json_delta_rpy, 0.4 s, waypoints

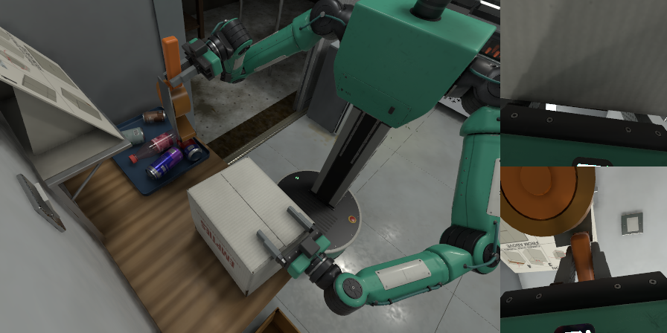R 613 -371 1250, 95 -14 -27, 14 99 -4, 22. L 643 45 1073, -12 -99 -2, 99 -12 0, 94. Base. Camera 929 150 1667, -49 -36 -79, -68 73 9

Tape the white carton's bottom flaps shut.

{"right": {"position": {"x": 1.4, "y": -0.8, "z": 0.2}, "rotation": {"roll": -0.4, "pitch": 0.0, "yaw": 0.0}, "grip": 0.00}, "left": {"position": {"x": 16.6, "y": -32.4, "z": -10.0}, "rotation": {"roll": 1.0, "pitch": -0.4, "yaw": 0.3}}, "base": {"forward": -16.0, "left": 24.6, "turn_left": 0.1}}
